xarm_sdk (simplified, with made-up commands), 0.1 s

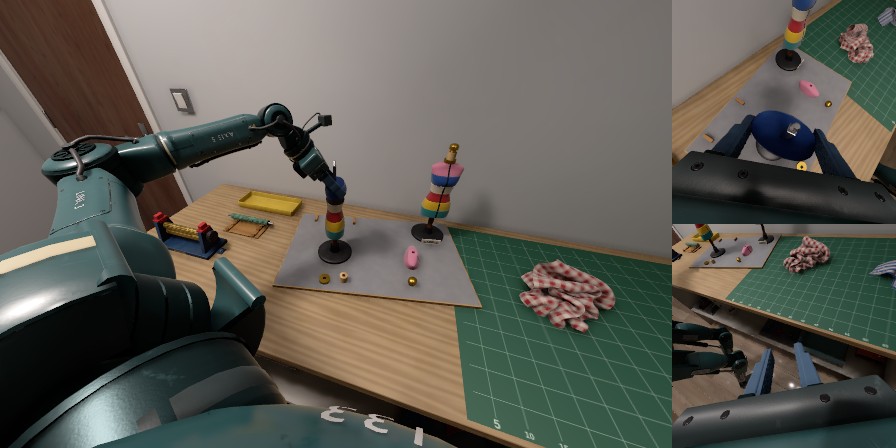R 356 -541 204, 39 66 -64, 86 -50 0, 29. L 490 411 254, 52 -35 -78, -56 -83 1, 79. Base. Head 42 37. Camera 94 58 526, 60 53 -60, 66 -75 0
right.set_servo_cartesian([355.8, -540.8, 204.1, 179.9, -49.8, 59.8])
right.set_gripper_position(224)
left.set_servo_cartesian([490.4, 411.0, 253.8, 179.6, -38.9, -33.7])
left.set_gripper_position(611)
base.move(0.0, 0.0, 0.0)
head.move(41.7, 37.1)

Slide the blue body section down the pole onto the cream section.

right.set_servo_cartesian([356.0, -540.8, 204.1, 179.9, -49.8, 59.8])
left.set_servo_cartesian([490.7, 411.9, 242.1, 179.8, -38.9, -33.8])
left.set_gripper_position(574)
base.move(0.0, 0.1, 0.0)
